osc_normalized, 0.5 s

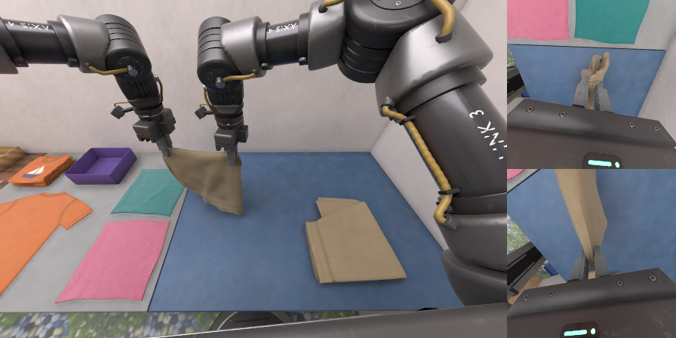R 512 27 280, -2 1 -100, 96 -26 -2, 12. L 569 236 278, -2 1 -100, 97 -26 -2, 12. Base. Camera 131 -6 626, 70 -5 -72, -7 -100 0

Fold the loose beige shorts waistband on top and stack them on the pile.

[-0.377, 0.207, 0.036, 0.028, 0.085, -0.103, 0.88, -0.297, 0.176, 0.039, 0.031, 0.086, -0.097, 0.88, 0.000, 0.000, 0.000]
